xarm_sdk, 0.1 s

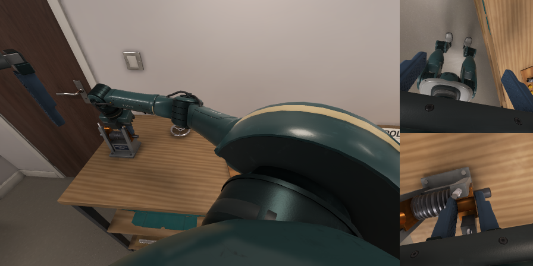R 638 -298 130, 14 -22 -97, -86 -51 0, 27. L 351 -32 445, 0 0 -100, 0 -100 0, 110. Base. Head -54 41. Camera 78 -68 571, 44 -61 -66, -81 -58 0
right.set_servo_cartesian([638.0, -297.7, 130.3, -179.8, -15.2, -59.1])
right.set_gripper_position(210)
left.set_servo_cartesian([350.7, -31.8, 445.2, 179.9, 0.0, 0.0])
left.set_gripper_position(850)
base.move(0.0, 0.0, 0.0)
head.move(-54.3, 41.4)

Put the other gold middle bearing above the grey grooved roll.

right.set_servo_cartesian([638.1, -297.7, 129.3, -179.9, -15.1, -59.1])
right.set_gripper_position(262)
left.set_servo_cartesian([350.9, -31.9, 444.4, 180.0, 0.0, 0.0])
